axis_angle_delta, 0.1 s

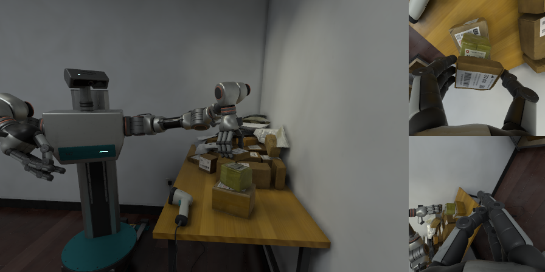R 707 26 288, 49 73 -48, 23 -64 -73, 0, tips 0 24 136, 23 9 155, 0 32 156, -23 9 155. L 601 598 245, 13 14 -98, -47 88 6, 83, tips 0 53 145, 23 -45 147, 0 -47 146, -23 -51 147. Base. Camera 1297 212 474, -92 34 -21, 34 94 2

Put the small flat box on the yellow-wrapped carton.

right position: 0.0 0.0 0.0; thumb: 0.0 0.7 -0.5; index: 0.0 0.0 0.0; middle: 0.0 -1.4 -0.2; ring: 0.0 0.0 0.0
left position: 0.4 -0.4 -2.2; rotation: 0.05 -0.02 -1.00 0.4; gripper: 6.9; thumb: 0.0 -1.3 0.0; index: 0.0 0.8 0.0; middle: 0.0 0.8 0.0; ring: 0.0 0.5 0.0
base: 0.0 0.0 0.0
